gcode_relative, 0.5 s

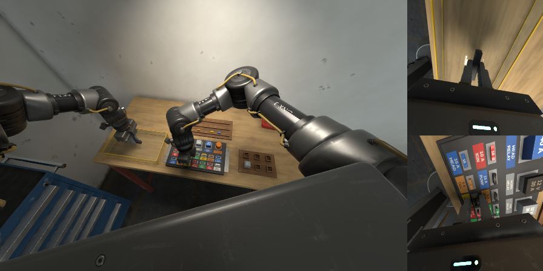R 414 -8 15, 0 0 -100, 92 -39 0, 20. L 583 250 35, 0 0 -100, 92 -39 0, 13. Base. Head -14 56. Camera 120 -16 654, 54 -14 -83, -24 -97 0

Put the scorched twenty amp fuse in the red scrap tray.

T1 G91 G1 X0.8 Y0.5 Z1.2 A-0.1 B0.1 C0.0 S0.0
T2 G91 G1 X0.0 Y0.0 Z0.0 A0.0 B0.0 C0.0 S0.0
